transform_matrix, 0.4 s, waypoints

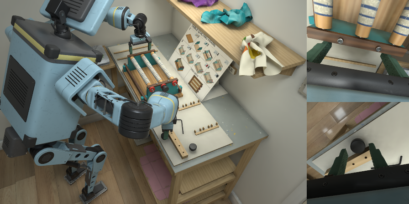R 301 -481 58, 0 1 -100, 64 77 1, 48. L 595 26 126, 0 0 -100, -94 34 0, 110. Base. Camera -256 -940 992, 50 49 -71, 72 -69 3
right matrix: -0.766 0.643 0.005 0.301 0.643 0.766 0.006 -0.481 0.000 0.007 -1.000 0.058; gripper: 0.048
left matrix: -0.338 -0.941 0.003 0.595 -0.941 0.338 0.002 0.026 -0.003 -0.003 -1.000 0.126; gripper: 0.110
base: 0.000 0.000 0.000

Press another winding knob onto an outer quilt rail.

right matrix: -0.766 0.642 0.002 0.302 0.642 0.766 0.003 -0.482 0.001 0.004 -1.000 0.052
left matrix: -0.338 -0.941 0.003 0.595 -0.941 0.338 0.002 0.026 -0.003 -0.002 -1.000 0.126
